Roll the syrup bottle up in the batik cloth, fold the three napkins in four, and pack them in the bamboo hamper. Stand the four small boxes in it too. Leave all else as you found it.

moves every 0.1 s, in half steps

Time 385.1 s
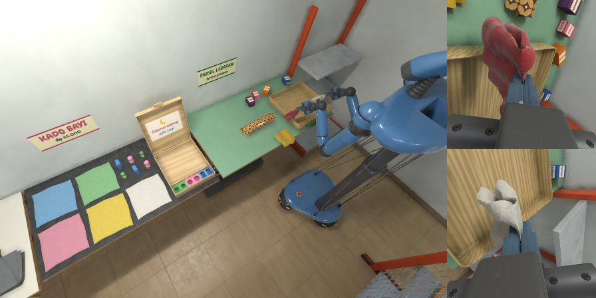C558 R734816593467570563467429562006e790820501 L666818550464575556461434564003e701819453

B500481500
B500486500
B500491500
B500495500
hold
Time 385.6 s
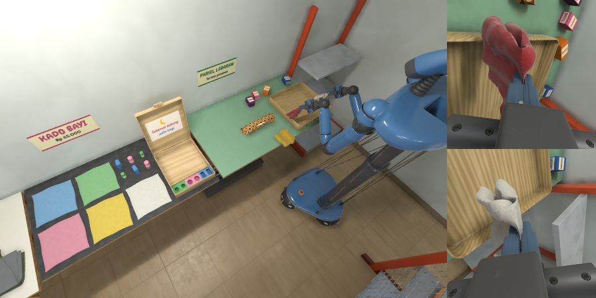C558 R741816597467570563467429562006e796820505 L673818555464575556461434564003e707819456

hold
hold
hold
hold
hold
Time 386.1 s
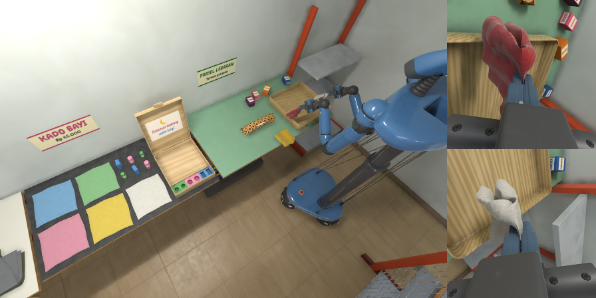C558 R740816597467570563467429562006e796820505 L673818554464575556461434564003e707819456

R500498500 L500498500
Re494510507 Le499510507
Re491520513 Le498520514
R500498500e488526517 L500498500e496524520
Re485528520 Le495526522
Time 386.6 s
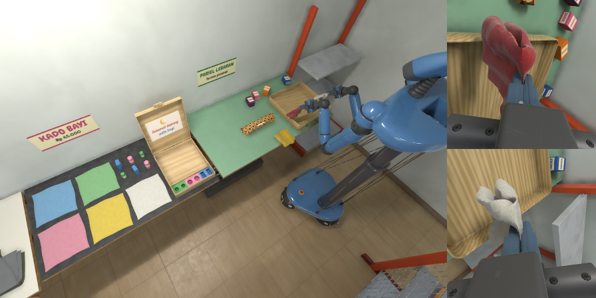C558 R740816597467570563467429562006e795824507 L673818554464575556461434563003e706822459

Re484532523 Le494530525
Re481534526 Le494532529
Re480534529 Le494532529
Re480534529 Le495530531
Re480530529 Le494528529
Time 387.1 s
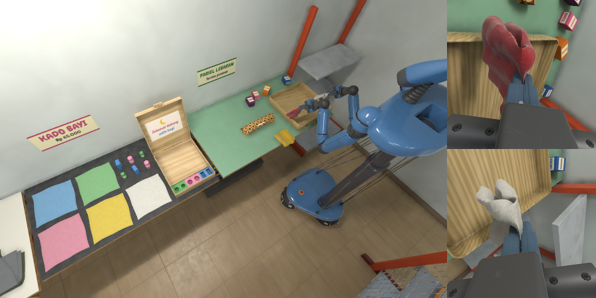C558 R740816597467570563467429562006e790833514 L673818554464575556461433563003e705831466

Re481528526 Le495526527
R500500500e484524523 L500500500e496522524
Re487520519 Le496518520
Re489514514 Le496514515
hold
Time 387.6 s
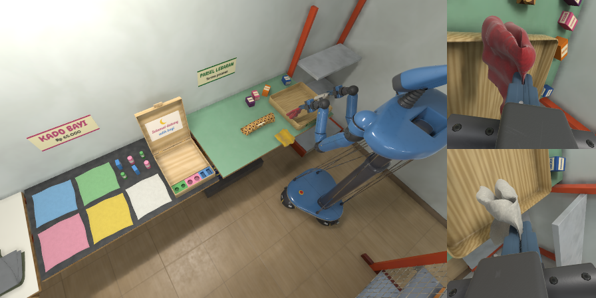C558 R740816597467570563467429562006e786839520 L673818555464575556461433563003e703836472

hold
hold
hold
hold
hold
hold
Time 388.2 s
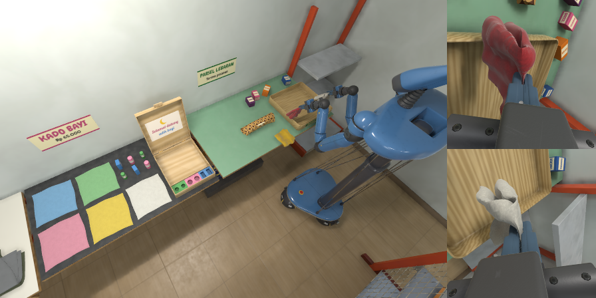C558 R740816597467570563467429562006e786839520 L673818555464575556461434564003e703836472

R494500507503500501500 L500500509503500501500
R486500518504500503500 L499500522505500502500
R478500528506502504500 L498500538507500506500
R471500538509502505500 L495498551511500508500
R468504544511500506500 L494500558512500507500
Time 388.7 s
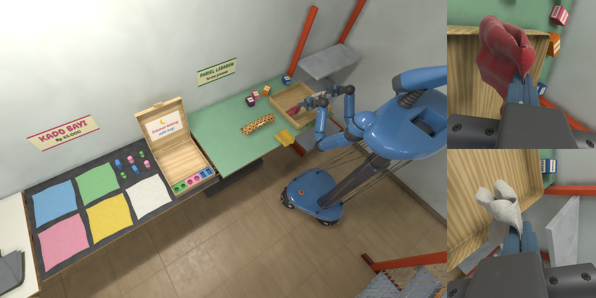C558 R735816604466565567470424558006e785838521 L672818564461569561464428559003e704836474

R465504547511500506500 L492502559514500507500
R464504546511502506500 L490502558515500508500
R466504545512502507500 L490500558515500508500
R466506545512502507500 L487502557515500508500
R466508545512502507500 L484504556515500508500
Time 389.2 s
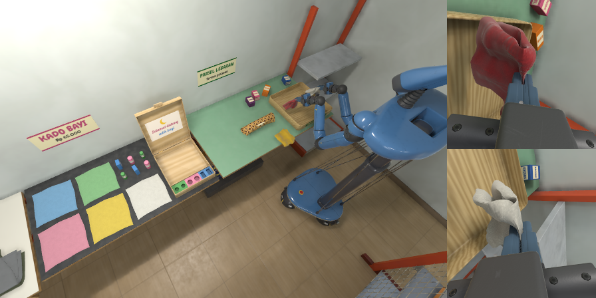C558 R725818617463556575476417550006e783837524 L669819580456558569469418549003e704835477

R467508547514500507500 L482506555513500509500
R467510547514500507500 L480508556513500509500
R468514544511502506500 L477510555515500508500
R468516544512502507500 L477512555515500508500
R468516544514500507500 L476516553514500507500
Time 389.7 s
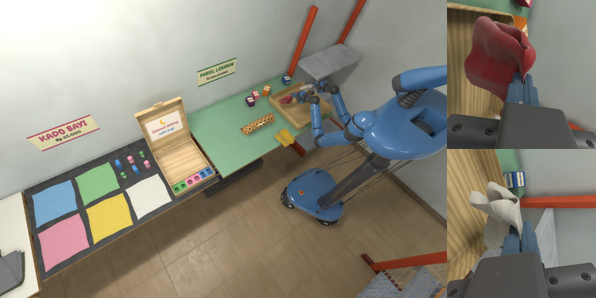C558 R717821629461545580481411541006e780836526 L664822594452546575475411539003e703833481

R469520543514500507500 L475518551513500509500
R470522540514500507500 L476520549513500509500
R472524540514502507500 L477520546513500509500
R473526537511502506500 L479524541512500507500
R476532533509500505500 L480532538511500506500
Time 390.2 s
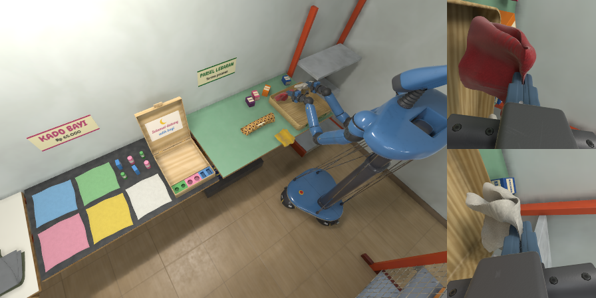C558 R708829641460532586486405529006e778834529 L657829609449532580483405527003e702830486

R479534530509500505500 L480536534509500505500
R484534527509500505500 L482534528507500506500
R487528519 L488528521506500504500
R493520512505500502500 L493520512505500502500
R495508504 L496510506
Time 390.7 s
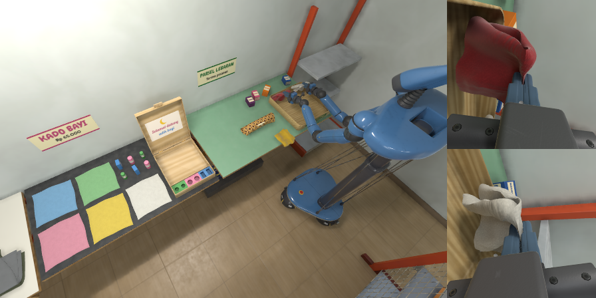C558 R704836647459526587489404524006e776833532 L654836615448526581486403522003e700828489

R500502500
hold
hold
hold
hold
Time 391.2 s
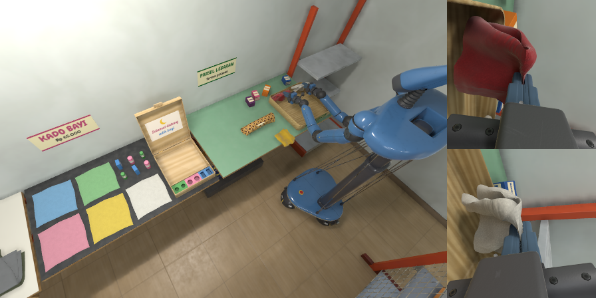C558 R704837647459526587489403523006e776833532 L654836615448526581486403522003e700828489

hold
hold
hold
hold
R500504500 L501506497
R500510500 L501512497500502500500
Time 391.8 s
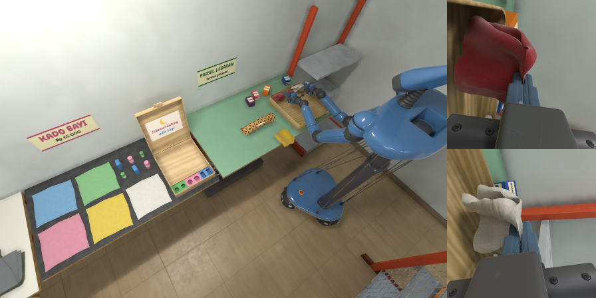C558 R704837647459526587489403523006e776833532 L654837615448526581486403522003e700828489

R501518497 L501518497
R502522495 L503520496
R505522491 L507522492
R507520488 L508520489
R512518483 L510518484
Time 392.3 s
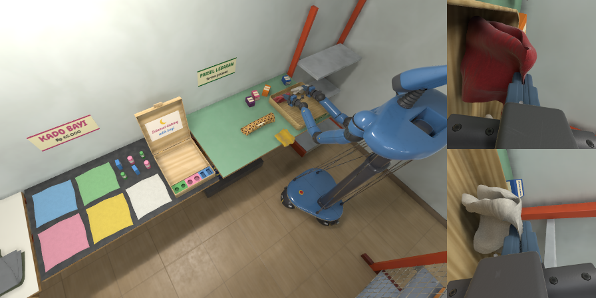C558 R706843645459526587489403523006e777834530 L655843613449526582486403522003e701829487

R514516478 L512518479
R516514477500500500500 L515516475
R515514475 L515512475498500501500
R516512477497500499500 L514512478497500499500
R516512477494500496500 L514512478496500497500
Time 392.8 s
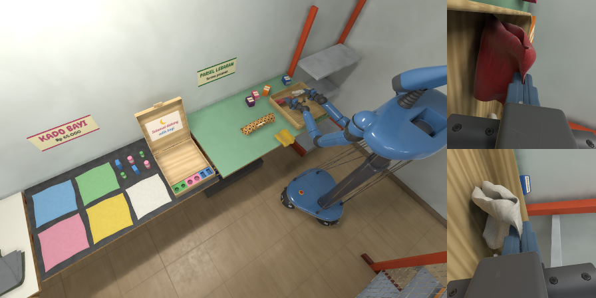C558 R709847639459527587489404524006e781837524 L659847607449527581486404523003e703833481

R516512477492500497500 L516510477494500496500
R515510475494500496500 L515510475494500496500
R517508474494500496500 L515508475494500496500
R517508474492500497500 L517508474494500496500
R515508475492500497500 L517508474494500496500
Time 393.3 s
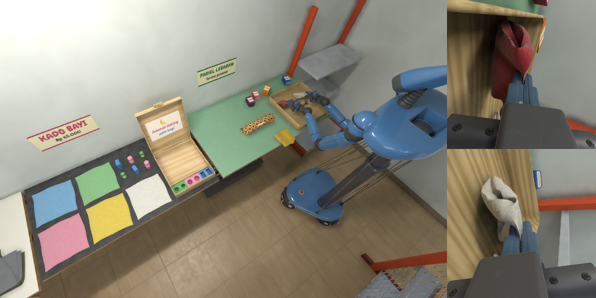C558 R714850632460535585485406532006e785839519 L663850600450534580482406529003e704836475

R516510477494500496500 L515510475494500496500
R514512478491500495500 L514512478491500495500
R516514477486500493500 L514514478491500495500
R514514478483500492500 L516516477491500495500
R514516478483500492500 L515516475490500493500
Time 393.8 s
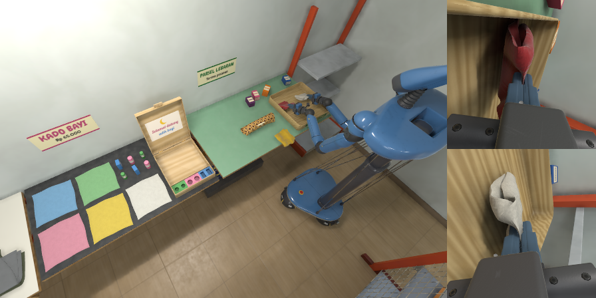C558 R718854626462547580480412542006e788840516 L667854594452543576478410537003e706837470

R513516481483500492500 L514516478490500493500
R513516481483500492500 L512520479490500493500
R511520481485500492500 L511522481490500493500
R511524481488500493500 L510522484490500493500
R510524484489500494500 L510522484490500493500
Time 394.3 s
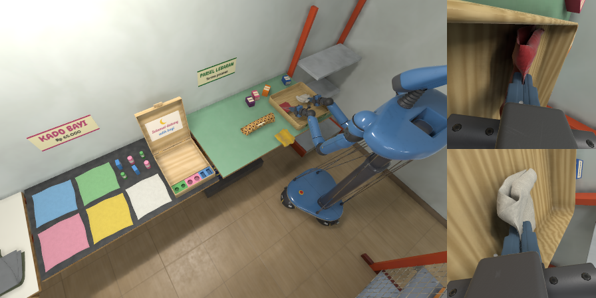C558 R721859620466560572474420554006e788840515 L671860588455553572473415545003e706838467

R509522487489500496500 L509522487490500493500
R505518491491500495500 L507518490493500494500
R504514494494500496500 L504514494496500497500
R501508497 L500508496497500499500
hold
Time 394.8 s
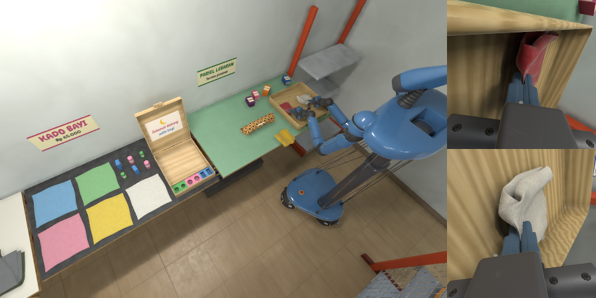C558 R722863619467565569472424558006e788840515 L672864586457557569470418549003e707839467

hold
hold
R500496500500500500516 L499496503500500500519
R499494503 L497494504
R498492505 L497492504
R496492506 L498492505
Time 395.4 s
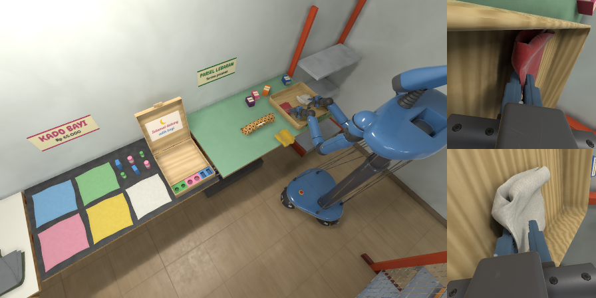C558 R722862620467565569472424558022e788840516 L671862587457558569470418549015e706838467

hold
R500498500500500500488 L500498500500498500489
R505498496 L505498491
R508498489 L510498484500500500500
R511498481 L517498474497500499510
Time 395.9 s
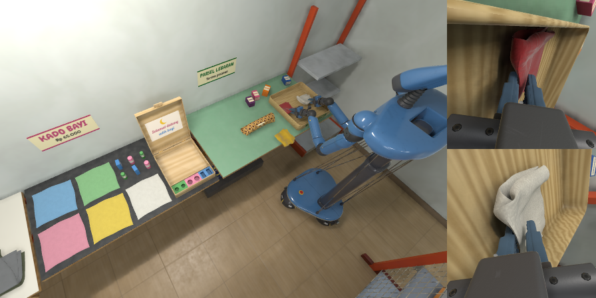C558 R723862619467565569472424558017e788840515 L672862586456558569470418549013e707839466

R513498476500500500505 L522494467496500497509
R516494473497500499500 L525484464493500494500
R515492471495500498500 L523478465488498493514
R513486472494500496500 L517466474489498492500
R512482474494500496500 L509458482493500494500
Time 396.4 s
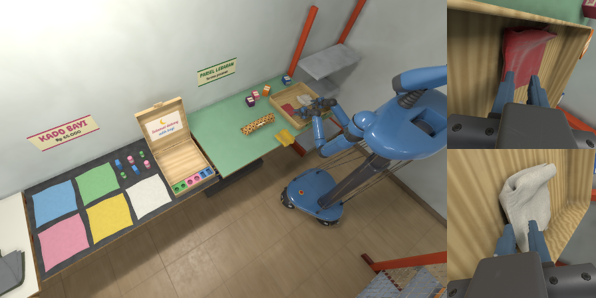C558 R727859611469568567471426561022e792841511 L678855577459565564465424555024e708840462

R510478480494500496500 L504450485494500496505
R509474487495500498500 L499446485495500498505
R507470492495500498500 L499450483496500497500
R507470492 L498460481496500497500
R505480496 L497476488
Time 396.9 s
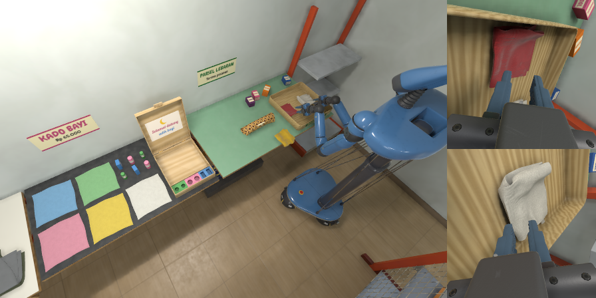C558 R729852607470571564470429564022e791841511 L678843572461569561463427558029e707839465

L498492496497500499500
R500500500
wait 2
L500500500
hold
R499500498
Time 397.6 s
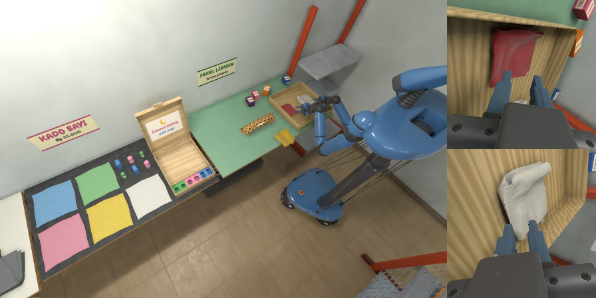C558 R729852607470571564470429564022e791841511 L678843572461569561463428559029e707839466

hold
hold
hold
R504484498497500499500 L499492487500498500503
R505468496 L495486476499498498506
R506462495497500499500 L490484469499498498500
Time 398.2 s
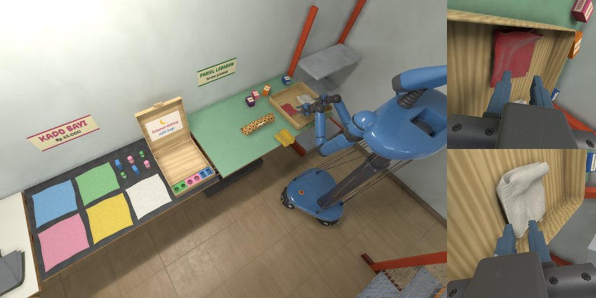C558 R730849607470572563469430565022e791841512 L677841570461570560462428558032e707839465

R506462495496500497500 L486486465497496499506
R506466495496500497500 L483488459
R508470494497500499503 L479488455500498500503
R510472493496504502500 L475490452500498500500
R512474492495506503507 L476490449497496499503
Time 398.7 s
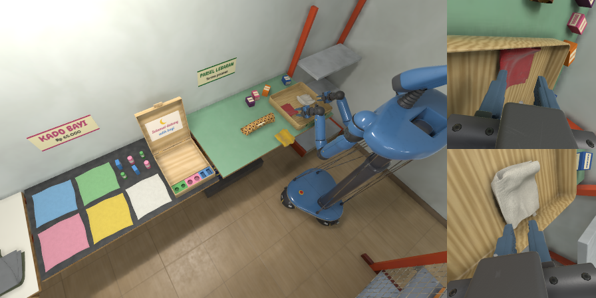C558 R732840605471574561470433567022e788840515 L672838558460570559460429558041e707841458

R515478495495508504500 L475492447
R519480498494512507511 L474492450500496500503
R523478498494512507500 L476494449
R529478500494512507504 L478496448497498499503
R531478501494512507500 L481498449497496499500
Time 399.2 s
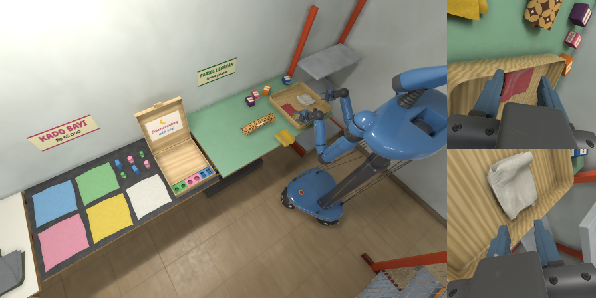C558 R737835604473575560479435573037e788840517 L666836545459571557458430558050e707842449

R531480501496512506504 L484498452
R534482502497512508500 L485500454500498500500
R536484501495512509504 L486504451500498500503
R536484501494512507500 L488506450500496500500
R536486501494512507504 L490510450
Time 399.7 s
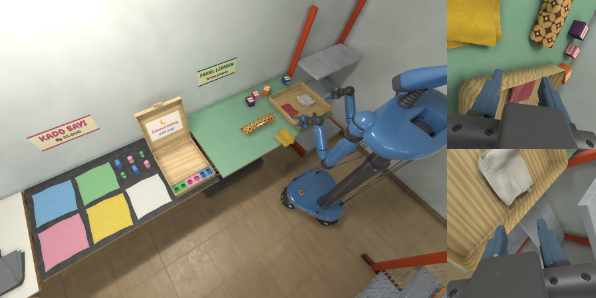C558 R747829605474576560494437577045e790840519 L661837531458572555456430557053e710842439

R534490502496512506500 L490514450501498502500
R534492502496512506504 L489514448501498502503
R533494500495516509500 L491516449500498500500
R532496498494518511504 L492520451500496500500
R532498498495518513500 L496522453
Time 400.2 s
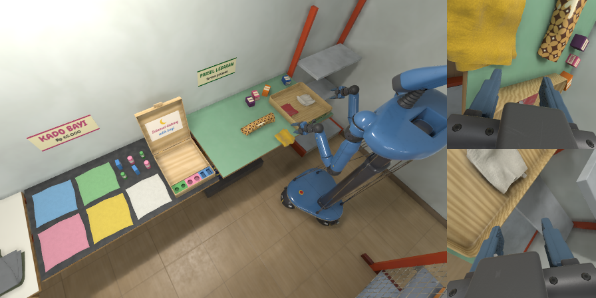C558 R755827605476576560508440580057e792840519 L659841518457571555456430556056e719841425

R532496498495520513503 L497522457501498502504
R530496499495522513500 L499524461501498502500
R530498499495520513504 L500524462
R531498496495520513500 L503528468503498501500
R532498498493522514503 L504532471504498505500
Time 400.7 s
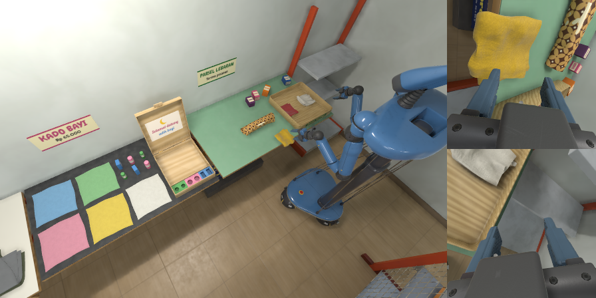C558 R765826604477576561533447578064e795841517 L659848506455570555455429554060e729836414

R532498498493520514500 L505538473505500506500
R534498497495520513504 L504542476507500506500
R534498497495520513500 L505544482507500506500
R531500496495520513503 L504544489507500506503
R530500497494520511500 L502544495507500506500
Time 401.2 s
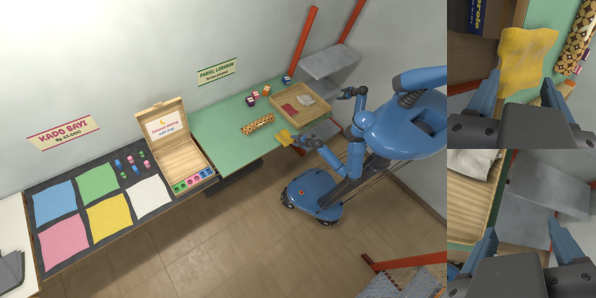C558 R774826603479576561554457572074e797841515 L660860501451564559459423549060e740830405

R528498498496518511500 L501540497505500506504
R522498499497514508500 L499532498504500505500
R517500499498510505500 L500522500
L500510500
R502500499498502501500
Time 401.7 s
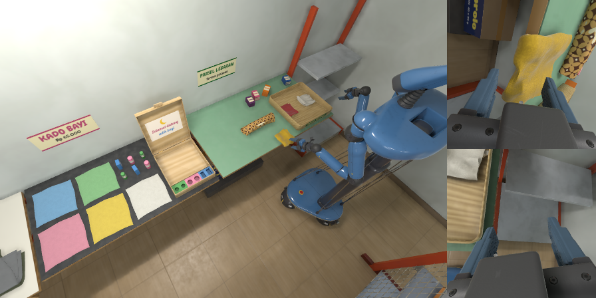C558 R779826603481576562565463566074e798841515 L660867500449561561461420547064e741828404

L500500500
R500500500500500500500
hold
hold
L495500504501500502503
L491502509503500501509
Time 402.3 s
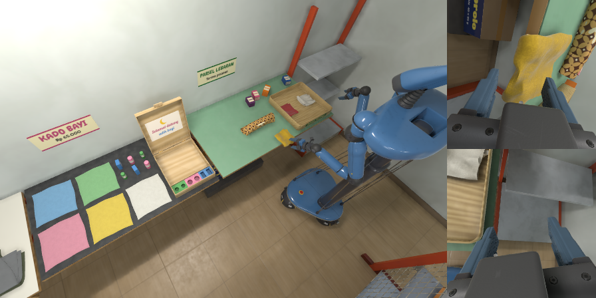C558 R779826603481577561565463566074e798841515 L659867501449560561462420547064e741829404

L486504513503500501500
L482502517501500502511
L479500521501500502500
L480500523
L480496523
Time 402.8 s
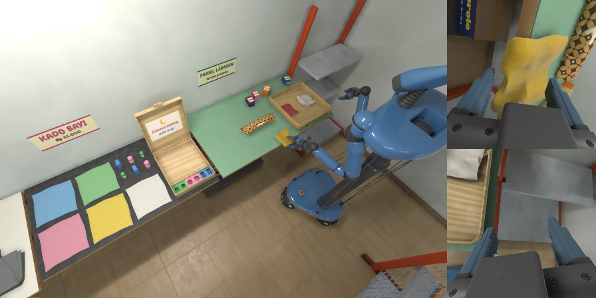C558 R779826603481577561565463566074e798841515 L655868506448559562463419545075e737832409

L483494521
L488494517
L492494511500500500488
L497496504
L501496497500500500477
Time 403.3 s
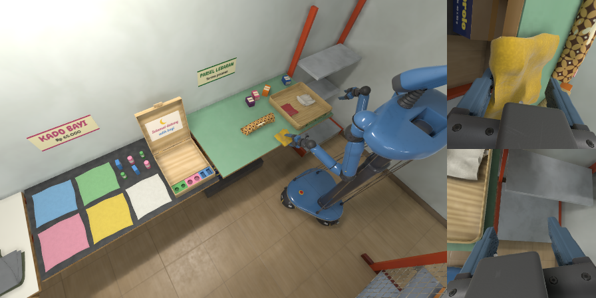C558 R779826603481577561565463566074e798841515 L652867510448559562463419545075e734834412

L505496496
L505496496500500500474
L505496496
L503498496
hold
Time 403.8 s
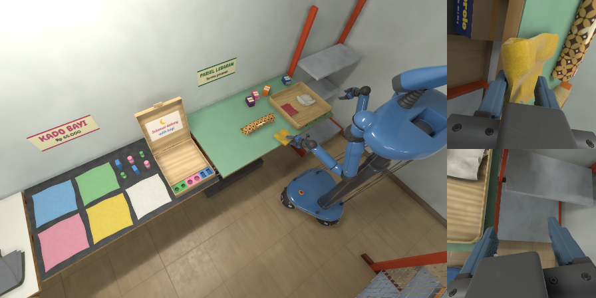C558 R779826603481577561565463566074e798841515 L653866509448559562463419545042e735834411

L502500499501500502490
hold
L501500497
hold
L500498500500500500492
